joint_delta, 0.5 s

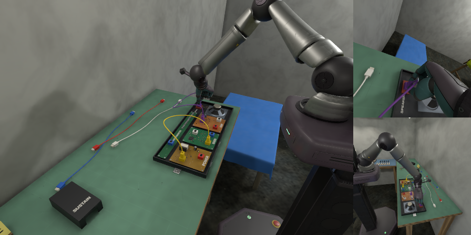R joints 51 64 30 91 89 -61 -30, 469 -361 48, 12 -9 -99, -41 -91 3, 2, tips 12 35 123, 16 58 125, 7 45 63, -10 43 56, -22 42 51. Torso joints 801. Base. Camera 362 635 557, 19 -82 -53, -97 -25 4

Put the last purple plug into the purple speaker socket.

R508501493513469536482498t507533484i507465480m500500499r500500499l500500500 B500500500
